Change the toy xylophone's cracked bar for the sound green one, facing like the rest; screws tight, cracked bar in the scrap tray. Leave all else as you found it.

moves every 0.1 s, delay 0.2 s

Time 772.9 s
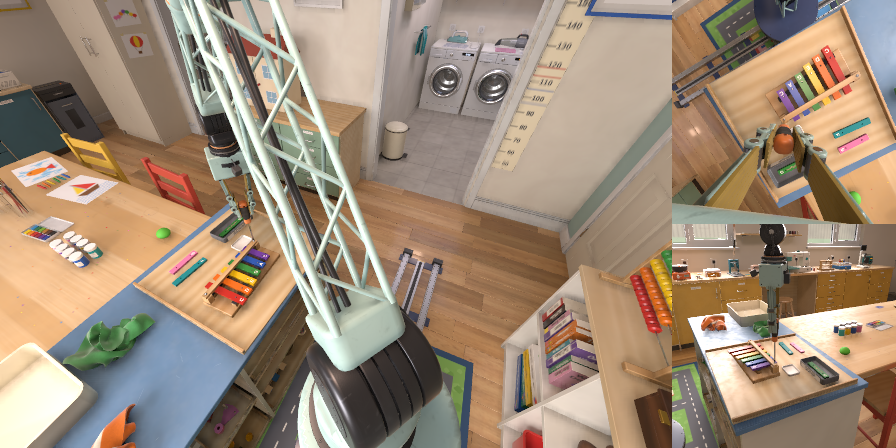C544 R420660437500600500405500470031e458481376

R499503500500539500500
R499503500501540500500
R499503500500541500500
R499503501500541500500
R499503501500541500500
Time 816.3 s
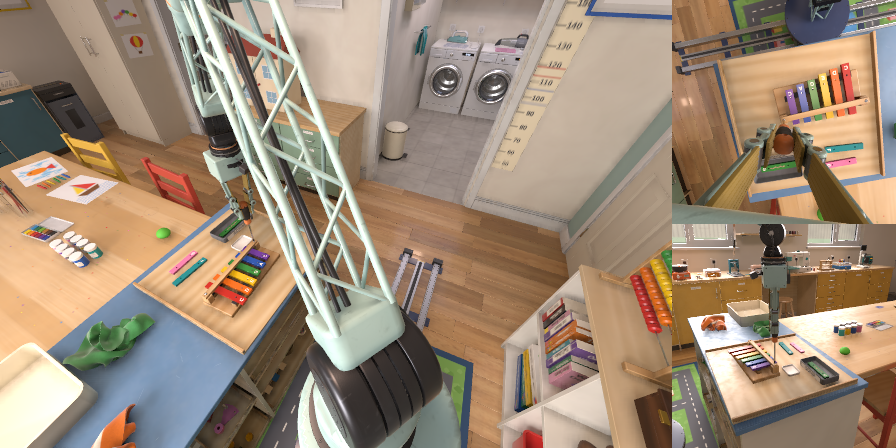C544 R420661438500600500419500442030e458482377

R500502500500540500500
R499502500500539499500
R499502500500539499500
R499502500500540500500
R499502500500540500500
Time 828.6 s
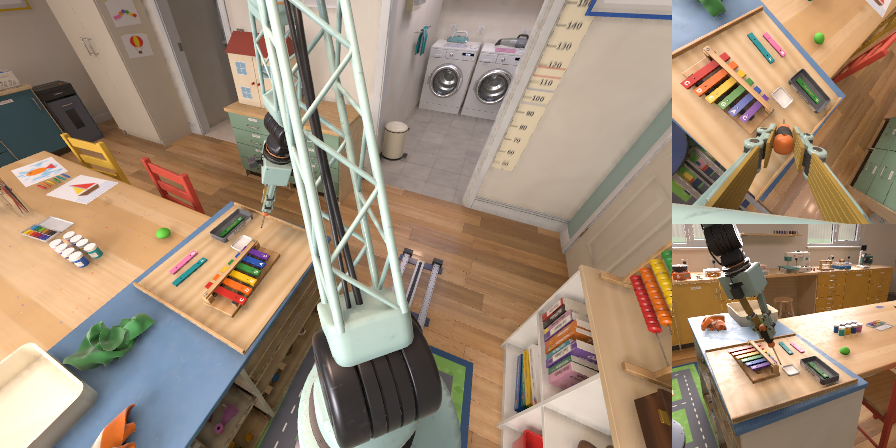C544 R441658444466592517486477596030e486474380

R518507507500511512500
R521509508499512515500
R525513508498514519500
R526519509498514521500
R525524505499512522500
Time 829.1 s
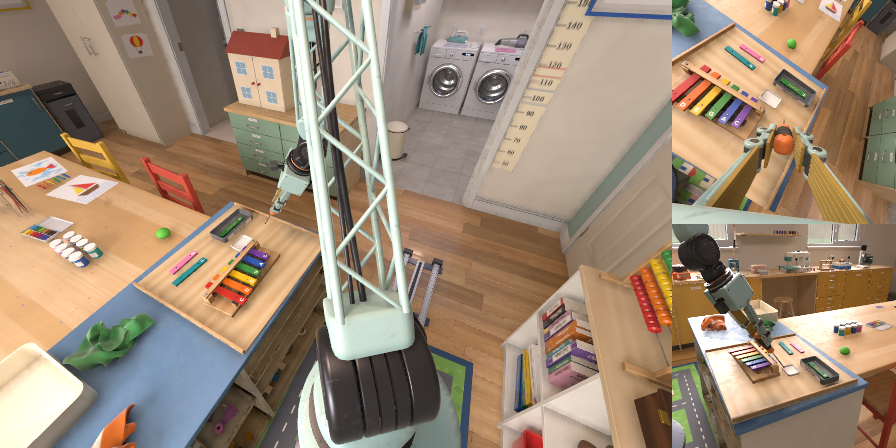C544 R450662447451584525511478597030e498479389

R521526501500509520500
R517527498502506518500
R513527497502503516500
R511528496503502515500
R509528495503501515500
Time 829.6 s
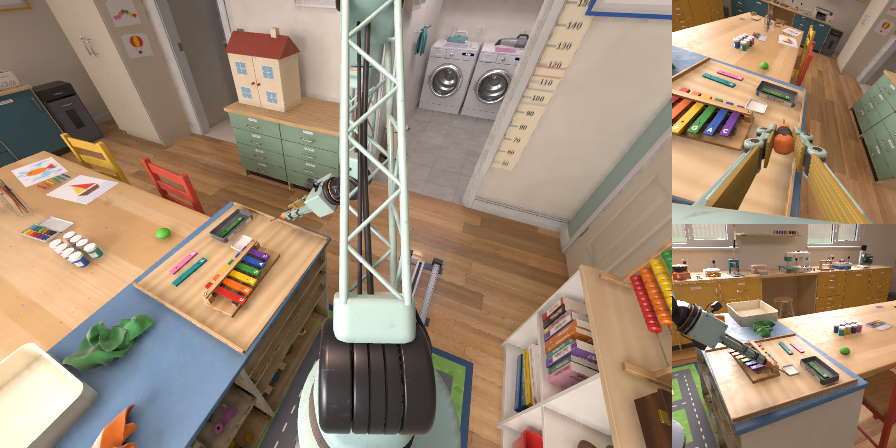C544 R463676449430561537537488592030e524510417

R508528495503502514500
R507528495503501514500
R506528495504501514500
R506529496504501514500
R505529497503501514500
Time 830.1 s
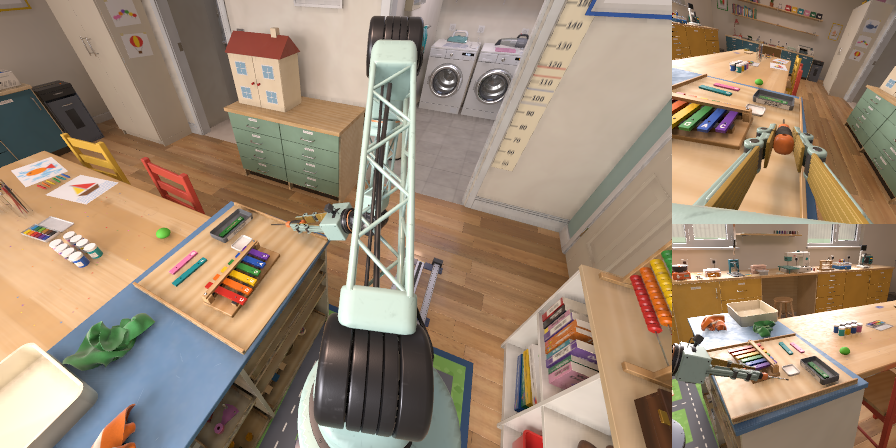C544 R468691447418539542543493590030e542545433

R504529497503501513500
R504529497503501512500
R503530498503501512500
R502530498502501510500
R501521499501501506500
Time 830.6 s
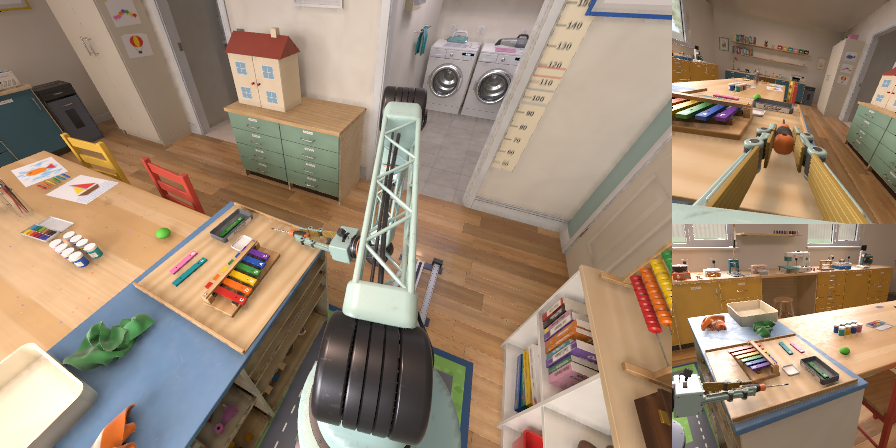C544 R470707446412516544545498590030e552583440

R500510499
R499503499500501499500
R499501500500501499512
hold
R500500500
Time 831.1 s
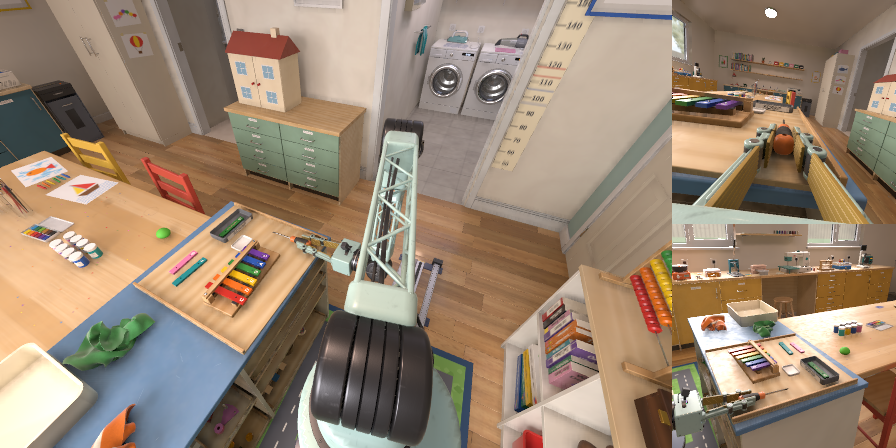C544 R470714445411508546546500589030e553595441

hold
hold
hold
R500489500
R500477500
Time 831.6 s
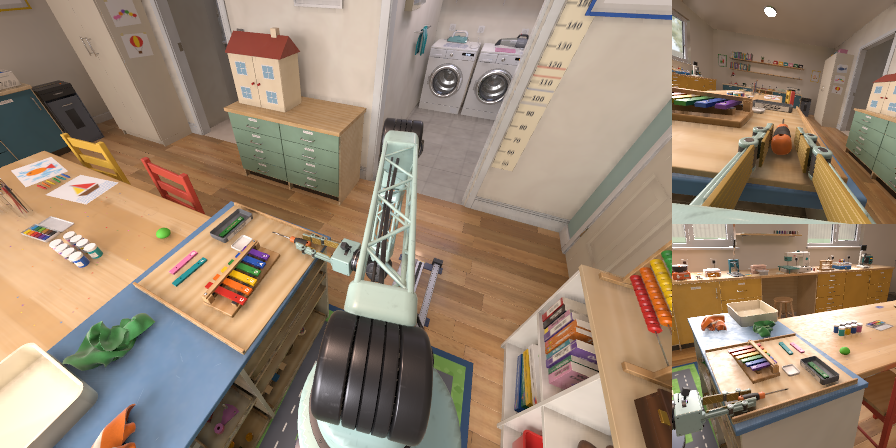C544 R470714445411508546546500589043e553595441

R501465500
R502457499499499499540
R505456497498499496540
R509459495497499493540
R512464495496499492540
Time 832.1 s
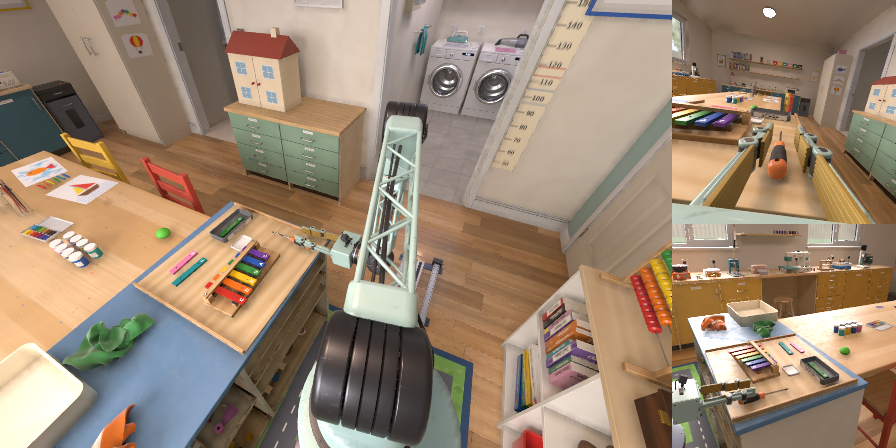C544 R471700445412510546546500589043e553579439

R512466494495499491540
R511469494495498491540
R510473495496498492540
R509479496496499494540
R505487498498499496540
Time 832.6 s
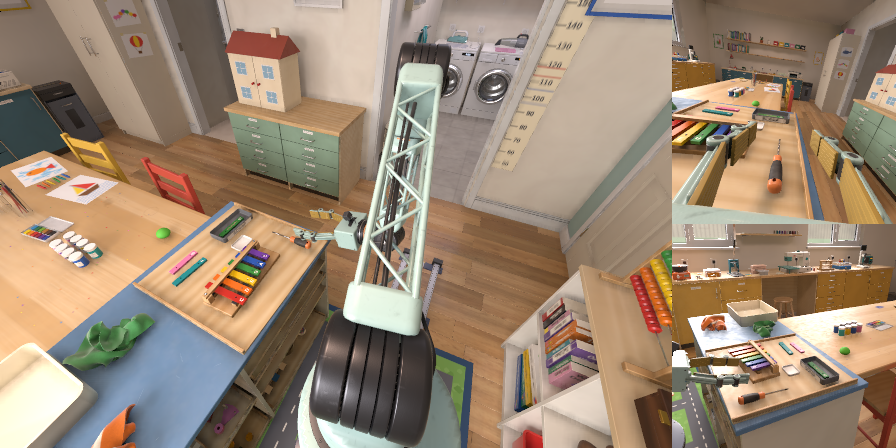C544 R477680442415527545547500588112e556543429

R502493500499499498536
hold
R500499500
hold
hold
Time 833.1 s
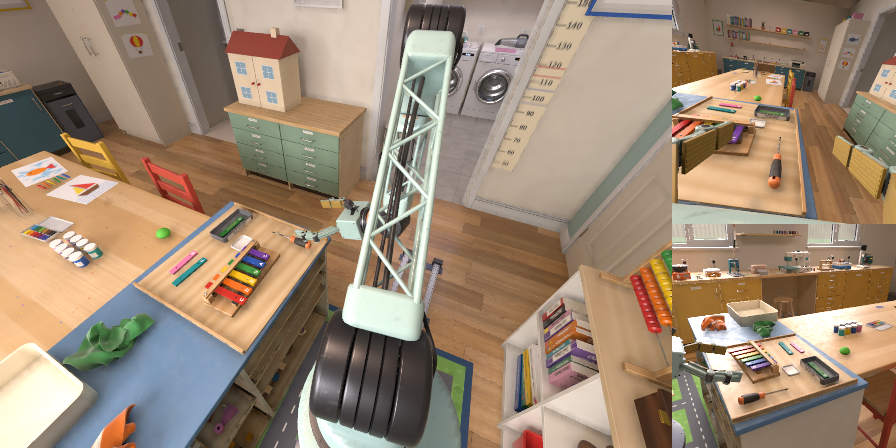C544 R479674441417534543546500589176e555528423

hold
hold
hold
hold
hold
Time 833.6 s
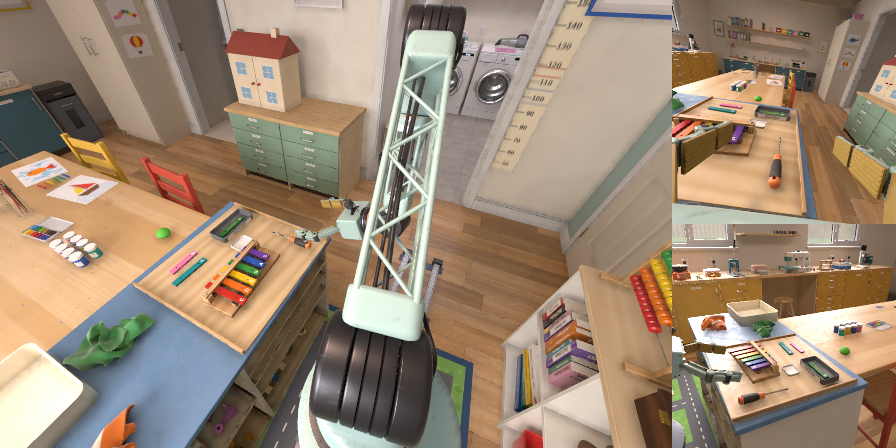C544 R479674441416534543546500589176e555528423

hold
hold
hold
hold
hold
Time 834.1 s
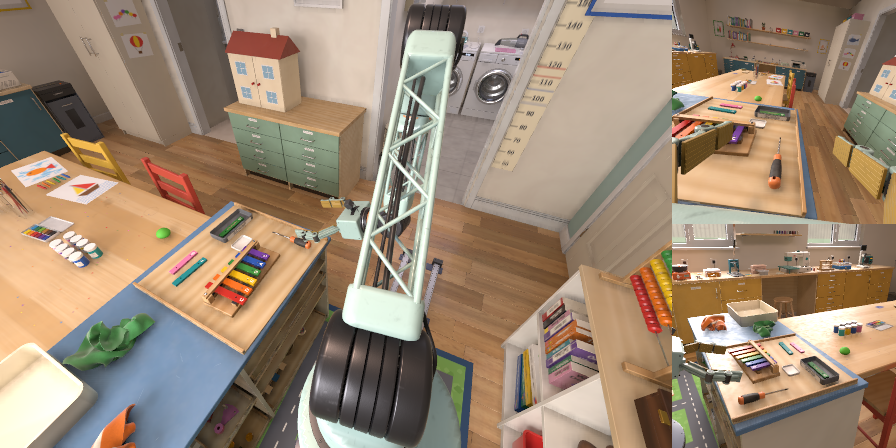C544 R479674441416534543546500589176e555528423

done
